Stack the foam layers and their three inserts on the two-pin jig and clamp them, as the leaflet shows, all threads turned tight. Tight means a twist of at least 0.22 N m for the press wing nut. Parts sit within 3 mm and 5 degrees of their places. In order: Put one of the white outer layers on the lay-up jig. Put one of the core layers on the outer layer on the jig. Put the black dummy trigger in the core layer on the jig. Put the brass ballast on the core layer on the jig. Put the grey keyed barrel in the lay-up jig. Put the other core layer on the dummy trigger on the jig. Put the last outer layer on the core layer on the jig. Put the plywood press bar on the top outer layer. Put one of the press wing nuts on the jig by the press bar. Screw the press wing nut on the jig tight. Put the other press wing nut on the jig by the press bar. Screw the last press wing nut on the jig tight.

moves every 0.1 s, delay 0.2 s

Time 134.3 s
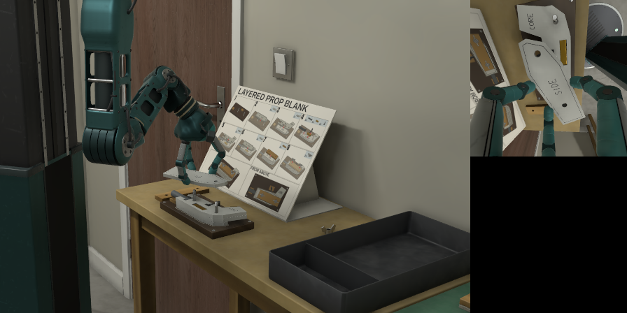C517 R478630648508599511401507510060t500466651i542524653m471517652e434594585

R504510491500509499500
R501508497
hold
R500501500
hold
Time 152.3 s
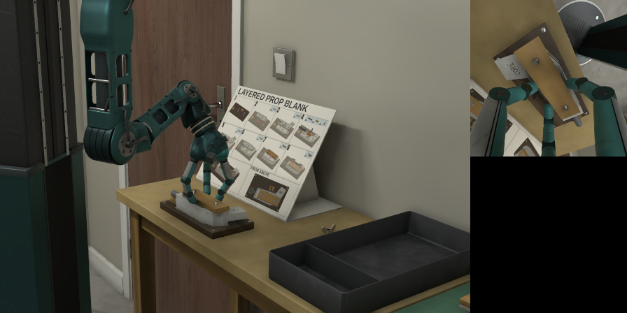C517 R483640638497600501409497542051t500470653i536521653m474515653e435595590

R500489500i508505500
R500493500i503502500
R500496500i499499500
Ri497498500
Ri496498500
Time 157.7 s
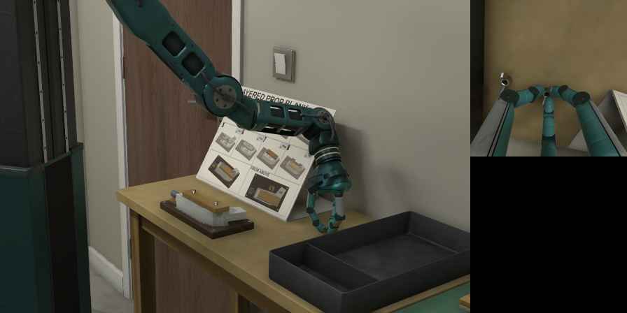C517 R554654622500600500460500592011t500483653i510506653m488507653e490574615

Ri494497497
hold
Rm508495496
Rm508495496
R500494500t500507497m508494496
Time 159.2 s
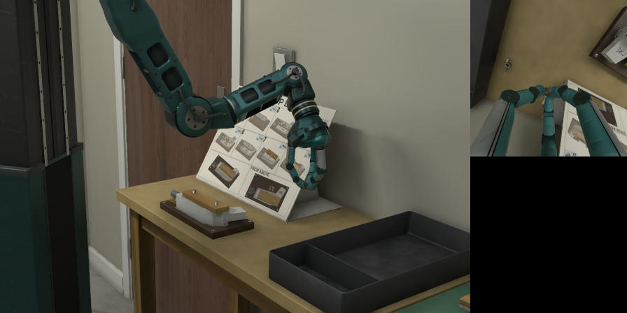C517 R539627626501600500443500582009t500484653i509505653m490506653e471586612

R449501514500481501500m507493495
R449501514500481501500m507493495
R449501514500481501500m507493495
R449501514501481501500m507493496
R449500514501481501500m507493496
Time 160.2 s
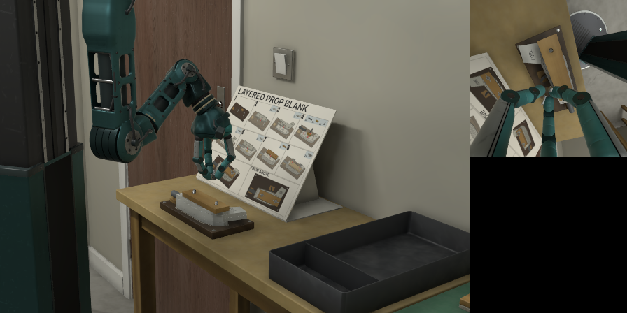C517 R483627642501600499403501523009t500484653i509505653m489506653e437595592

R494513503m507493496
R499508501m507493496
Rm507493496
Ri496497498m507493496
Ri496497498m507493496
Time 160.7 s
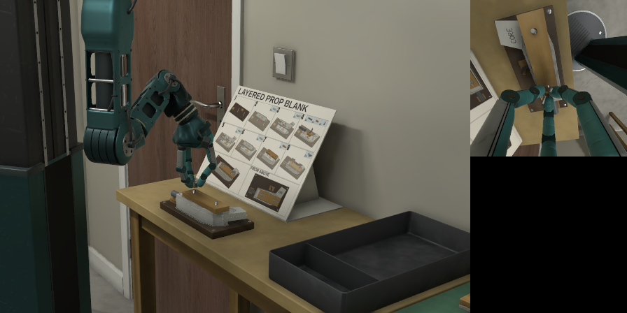C517 R474634644500600500401500512009t500484653i509505652m489506653e435594587

Rt500508497i496497498m507493495
Ri496497498m507493496
Rm507492495
Rm507493495
Rm507492495
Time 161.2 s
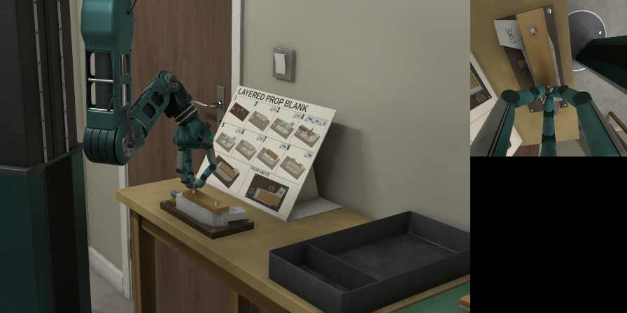C517 R474634644500600500401500513009t500484653i509505653m490506653e435594587

Rm507493495
Rm507493495
R500501500499499500500m507492495
R500502501499498500500i496497498m507492496
R500503501500498500500i496497498m507492496
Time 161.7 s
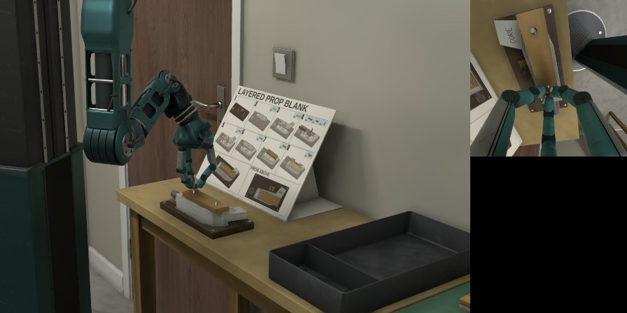C517 R474634644500600501401500513009t500484653i510506653m490506653e435594587

R500503500i496497498m507492496
R500502500m507492495
R500502500m507492495
Ri496497498m507492495
Rm507493495
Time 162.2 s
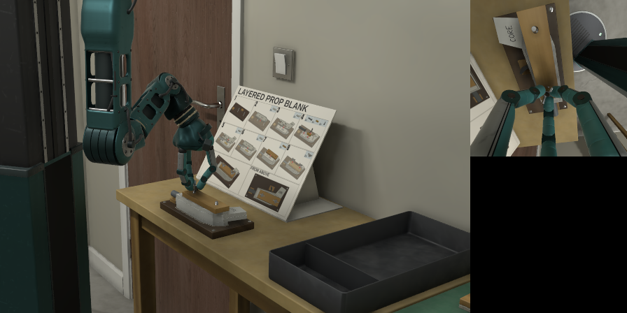C517 R474635645500600500401500510009t500484653i510506653m490506653e435594587

Rm507493495
Ri495496497m506493496
Ri495496497m506493496
Ri495496497m506493496
Rt500508496i495496497m506493496
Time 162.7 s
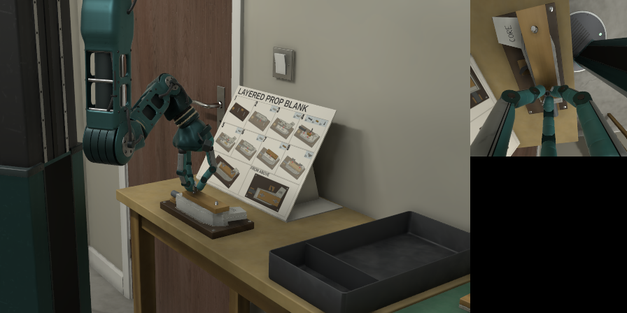C517 R474636645500600500401500510009t500484653i510506653m490506652e435594586

Ri495496497m506493496
Ri495496497m506493496
Rt500504498i497498498m503497498
Rt500500501i499500500m501500500
Rt500499500i501500500m499500500
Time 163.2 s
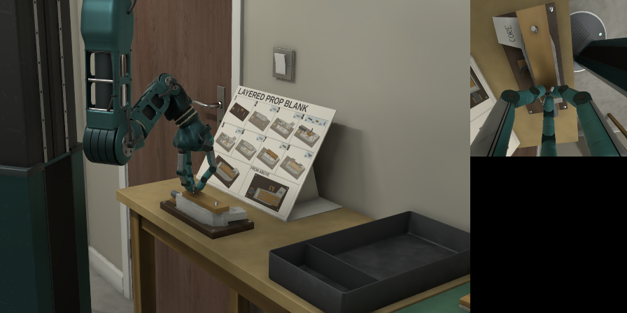C517 R474636645500600500401500510009t500485653i510506653m490506652e435594586

Rt500498500i502501500m499501500
Rt500498499m498501499
Rt500497500i503501500m497502500
Rt500493500i509505500m491505500
Rt500489499i512507499m485509499
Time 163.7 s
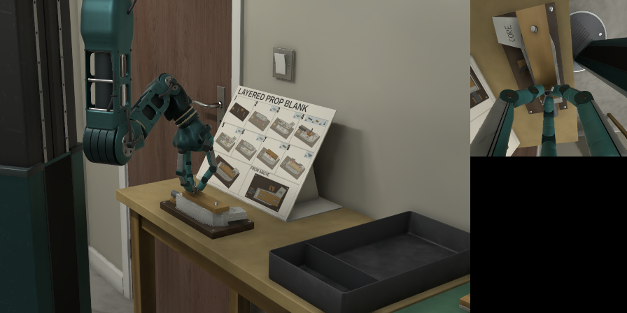C517 R474636645500600500401500510013t500482653i512507653m488507653e435594586

Rt500485499i515509499m484509499
Rt500491499m489506500
hold
hold
R498499500
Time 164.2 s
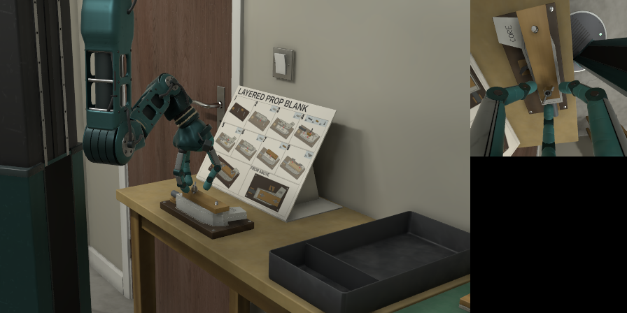C517 R474636645500600500401500510047t500467652i526515652m473516652e435594586

R494496500
R489496495
R486498487
R483499485
R478500493
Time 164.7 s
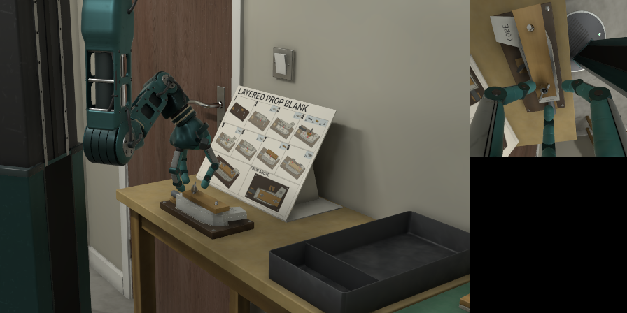C517 R472635644500600500401500510050t500467652i529517652m471517652e435594585

R478500505
R482500517
R493500524t500503500
R506501525
R516500519t500503500
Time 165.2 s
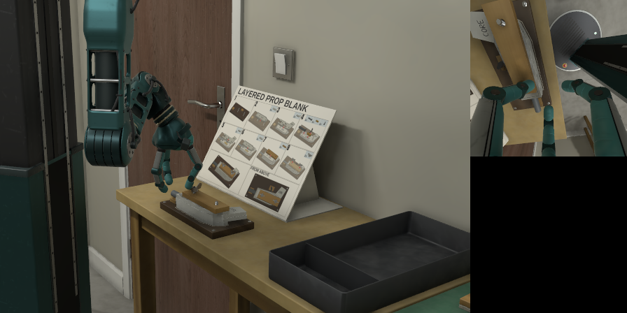C517 R461634643500600500401500510052t500464653i529517652m471517652e436594582

R523500507
R524500494t500498500
R518501483t500496501
R507500476t500494501
R495500475
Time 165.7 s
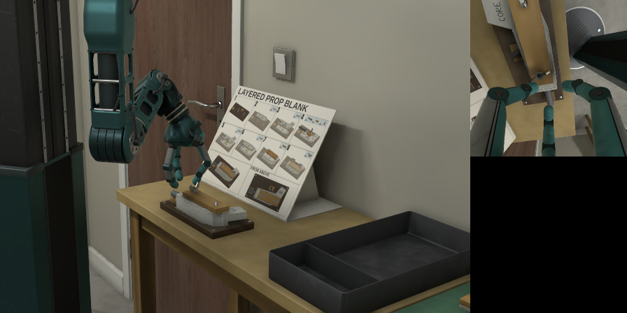C517 R469634650500600500401500510047t500472652i529517652m471517652e436594590

R484501481t500496501
R476501491
R476500505t500501500
R482500517t500503499
R493500524t500505499
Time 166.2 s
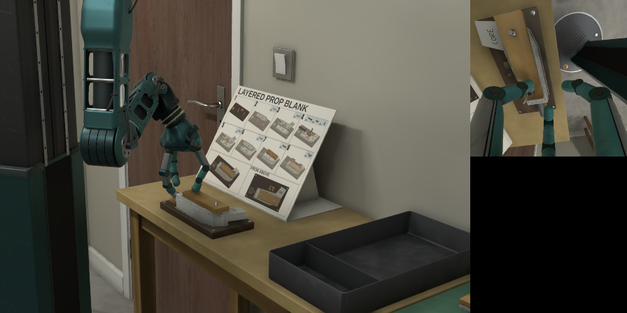C517 R465635640500600500401500510053t500462653i529517652m471517652e435593579

R506500525
R516500519t500504499
R524500508
R524500495t500499500
R518500483t500496501
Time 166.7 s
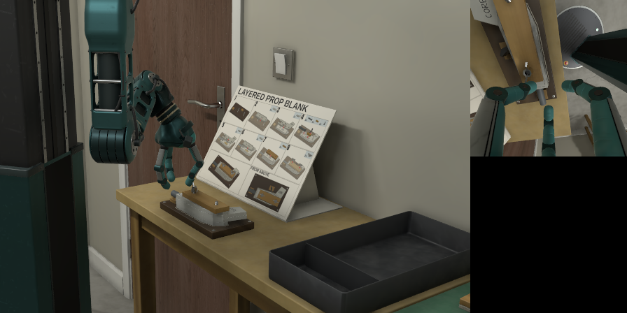C517 R464635650500600500401500510049t500469652i529517652m471517652e437594589

R507500476t500495501
R495501475t500495501
R484501481t500496501
R476500492
R476500504
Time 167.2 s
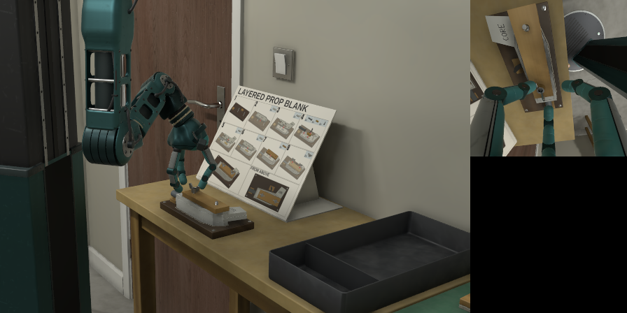C517 R470635643500600500401500510051t500466652i529517652m471517652e434594583

R482501517t500503500
R493501524t500505499
R506500525t500505499
R516499519t500504499
R524500508
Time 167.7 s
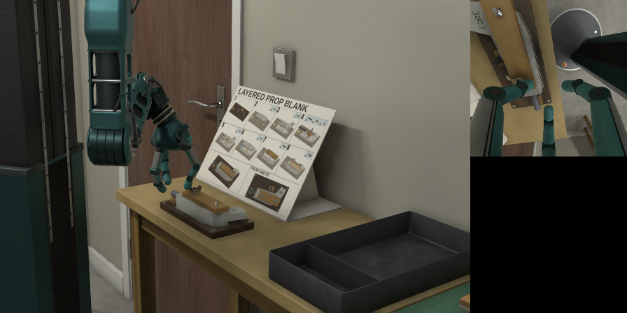C517 R461635646500600500401500511052t500464653i529517652m471517652e437594584

R524500495
R518500483t500496501
R508500476
R495501475t500494502
R483501481
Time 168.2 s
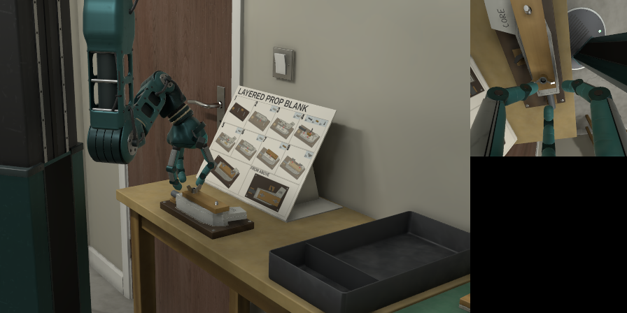C517 R471635648500600500401500510047t500471651i529517652m471517652e436594588

R476500492
R477500505
R482501517t500503499
R493501523t500504499
R506500523t500505498
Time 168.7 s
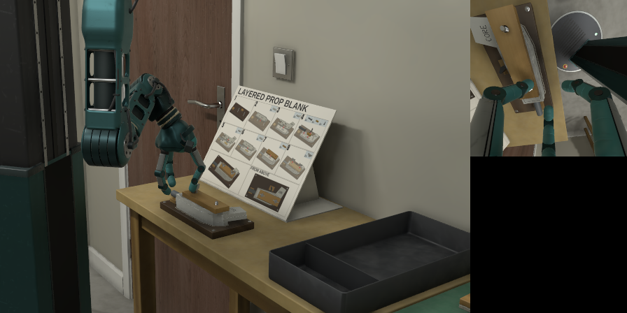C517 R463635641501600500401501510053t500462654i529517652m471517652e435593580

R511499518
R508499509
R503500502
Rt500498501
Rt500497501
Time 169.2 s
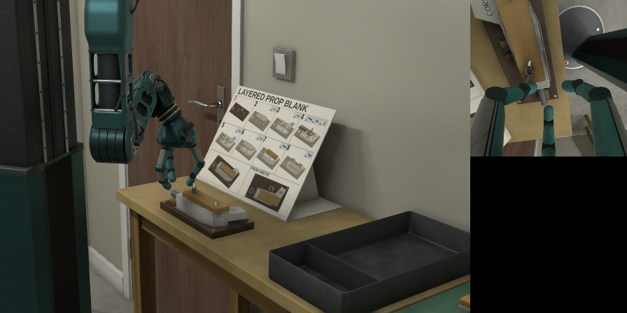C517 R464635650500600500401500510048t500469651i529517652m471517652e437594589

R506500498500495500500t500496502
R516501496500488500500
R521501489500483500500t500495502
R518500479500482500500
R510500474500482499500t500495501
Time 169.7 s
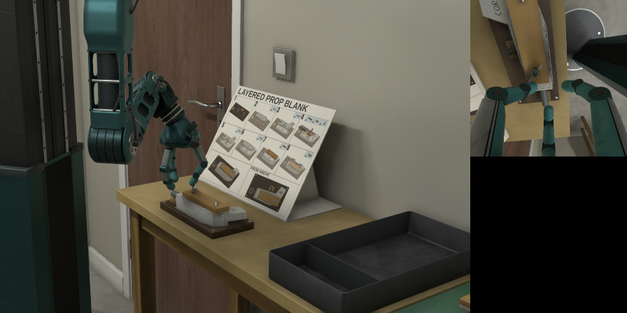C517 R467635650500600500400500502048t500470652i529517652m471517652e436594587

R500501477500482499500t500496500
R495501482500482500500t500498500
R494500486500482500500
R495500489500482500500t500503499
R494500490500481500500t500504499
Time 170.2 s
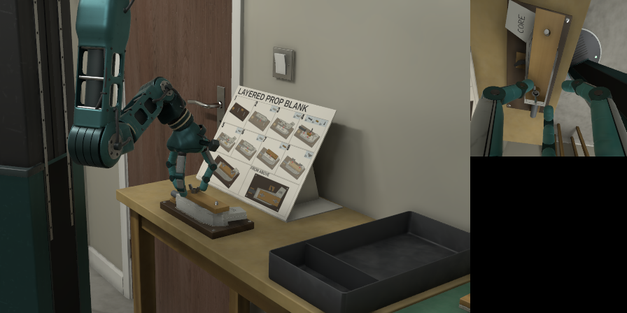C517 R471636639500600500405500468053t500462653i529517652m471517652e429592574

R493500493500486500500t500505499
R491500497500493500500t500506499
R489500501500502500500t500507499
R488500506500511501500t500507498
R488500509500517501500t500509498
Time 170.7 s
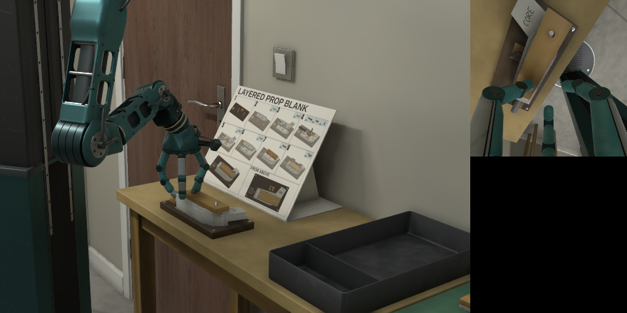C517 R468636635501600500417500444053t500462653i529517652m471517652e425589567

R489500512501519500500
R490500514501518500500t500510498
R491500515501517501500t500511497
R492499517501517501500
R493499519501517501500t500511497
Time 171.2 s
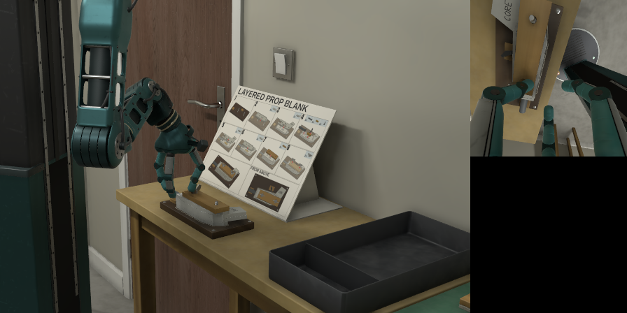C517 R464636639501600499405501470053t500463653i529517652m471517652e433591571

R495499521501517501500t500512497
R496499522501517501500
R497499521501512500500t500512497
R497499518502504500500
Rt500512497
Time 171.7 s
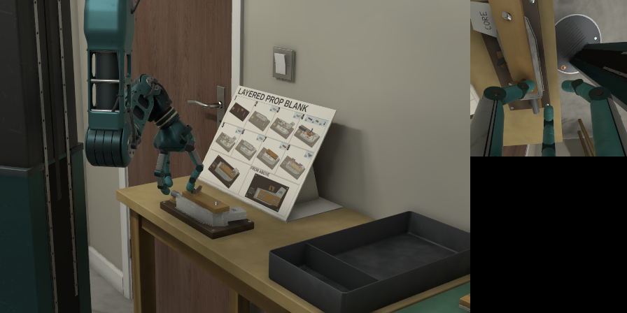C517 R463636643500600498400500506051t500465653i529517652m471517652e436594583

hold
Rt500513496
hold
hold
R498498505
R499497497
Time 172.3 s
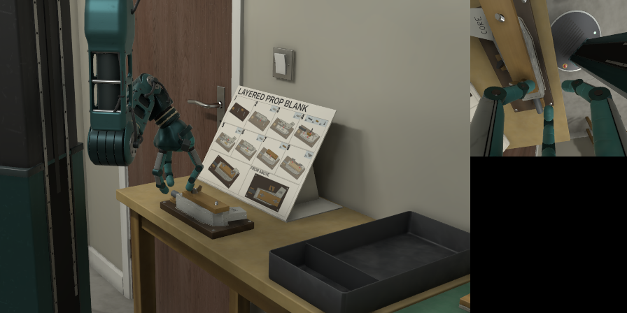C517 R463636644500600498401501513051t500465653i529517652m471517652e436594585

R498495496t500510497
R499491498t500503499
R502485498t500492502
R508481496t500490503
R523485491t500490503
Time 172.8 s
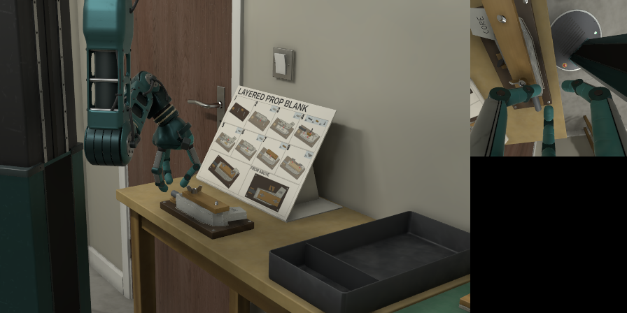C517 R462634643500600500400500510043t500477649i529517652m471517652e436594581

R537491487
R545496484
R548498483
R549500482
R550500481
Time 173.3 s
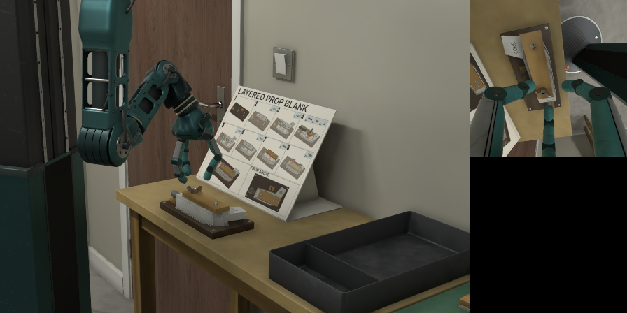C517 R477627637499600500400499510051t500466652i529517652m471517652e433594584

R550500482
R549500482
R549500482
R549500482
R550500482500499499500
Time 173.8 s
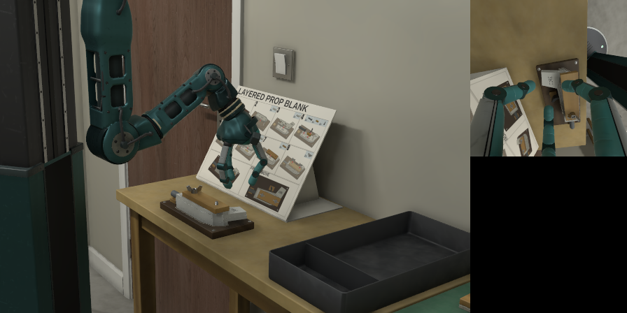C517 R503627627499600500400499510051t500466653i529517652m471517652e437595594

R550500482
R549500482
R549500483
R549501483
R548504483
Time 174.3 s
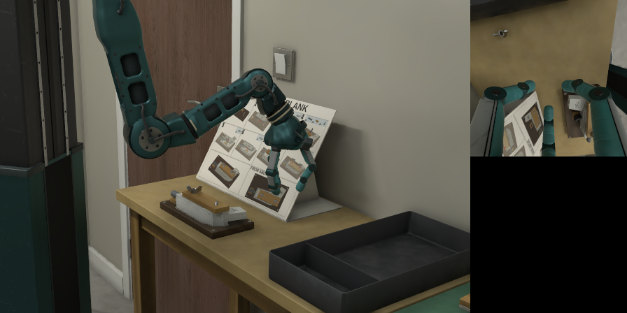C517 R530627617499600500400499509051t500466653i529517652m471517652e454593600

R542515484
R534526487
R521530492
R509527497
R502519500
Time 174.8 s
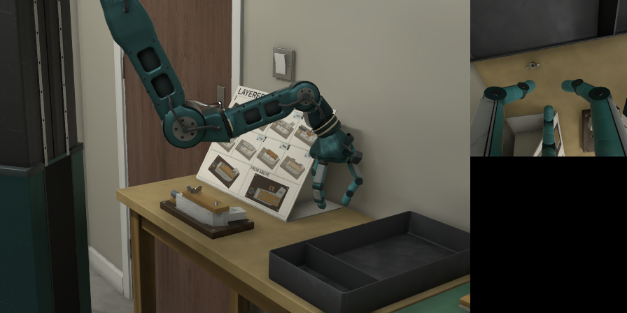C517 R554633608499600500400499509051t500466653i529517652m471517652e473587600

R500511501
hold
hold
hold
hold
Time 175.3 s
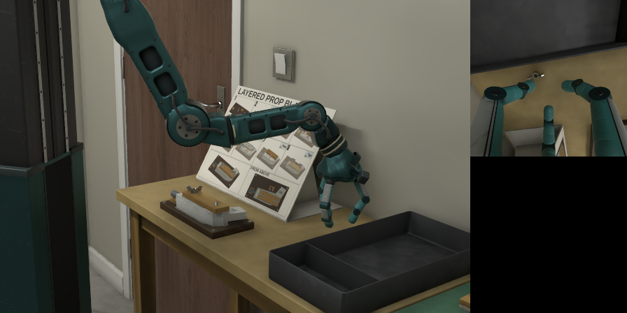C517 R557642607500600500400500509051t500466653i529517652m471517652e474586599

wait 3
R499510500499501500500
R499519501499502500500
R500519501
R501515501
R500511500
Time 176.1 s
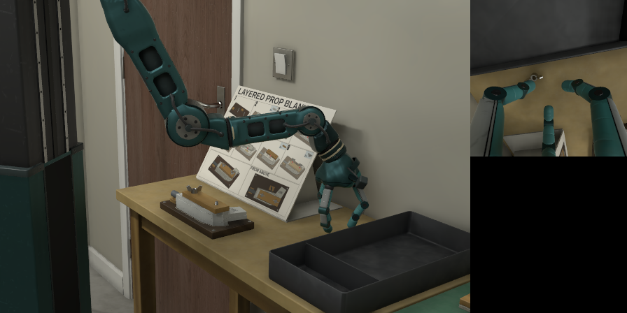C517 R556646607500600499401500510051t500466653i529517652m471517652e474586600

R499507500
R493503499
R487501499
R484500499
R482500499
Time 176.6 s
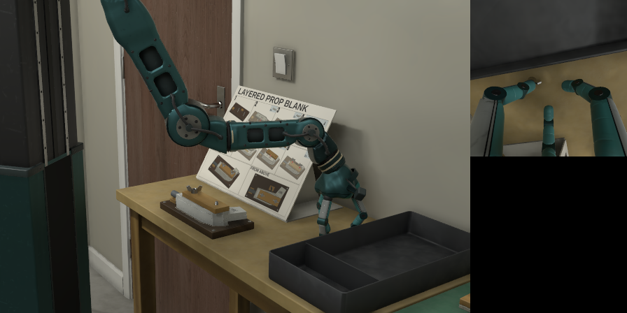C517 R556652607500600499401500510051t500466653i529517652m471517652e473587600

R482500499
R482501498
R484500498
R484500499
R485501499
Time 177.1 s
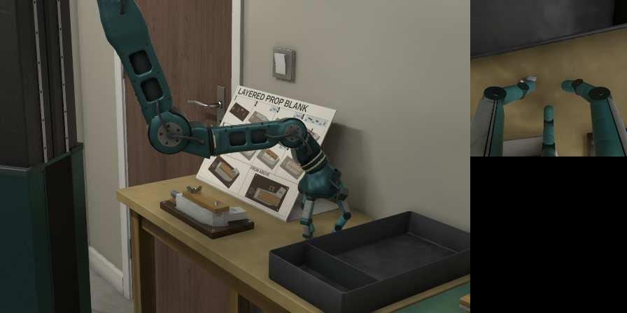C517 R546651607501600499401501510051t500465653i529517652m471517652e463591598

R488500499
R493500499
hold
hold
R500500500
